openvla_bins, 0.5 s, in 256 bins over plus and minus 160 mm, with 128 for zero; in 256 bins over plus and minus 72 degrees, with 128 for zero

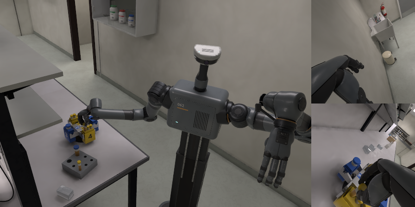R -488 140 1714, -8 84 54, -84 -35 42, 12, tips 17 33 123, 25 62 124, 6 61 125, -14 43 56. L 355 206 809, -6 85 53, 40 -46 79, 96, tips 17 13 122, 29 -106 123, 6 -107 125, -18 -107 121. Base. Camera 1238, 6 -85 -53

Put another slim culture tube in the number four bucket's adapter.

127 149 141 128 128 128 0 128 128 128 128 128 128 128 128 128 128 128 128 128 128 128 128 128 128 255 128 128 128 128 128 128 128 128 128 128 128 128 128 128 128
